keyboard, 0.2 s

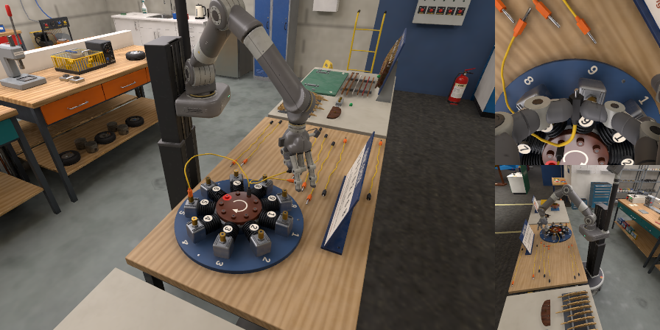R 169 637 915, 0 100 1, 38 1 -93, 7, tips 0 -18 158, 30 95 176, 0 13 160, -30 95 176. Base. Camera 1644, 0 56 83, 100 0 0

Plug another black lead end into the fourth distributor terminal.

> a7 f27 s27 x7
